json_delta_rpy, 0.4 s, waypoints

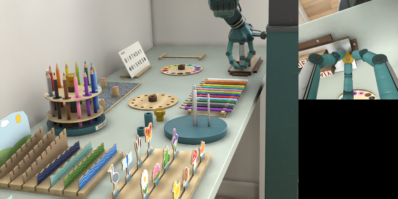R 47 -185 35, 0 0 -100, 75 66 0, 18, tips 0 -17 152, 15 9 152, -16 9 152. Base. Camera -179 1640 515, 30 -90 -31, -95 -29 -6

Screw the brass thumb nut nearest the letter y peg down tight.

{"arm": {"position": {"x": 0.5, "y": -0.1, "z": 0.6}, "rotation": {"roll": -0.1, "pitch": -0.1, "yaw": -19.9}, "grip": 0.02, "thumb": {"thumb_x": 0.0, "thumb_y": 25.7, "thumb_z": -15.3}, "index": {"index_x": -29.3, "index_y": -16.2, "index_z": -21.2}, "middle": {"middle_x": 30.3, "middle_y": -17.7, "middle_z": -22.3}}, "base": {"forward": -0.1, "left": 0.0, "turn_left": -0.1}}
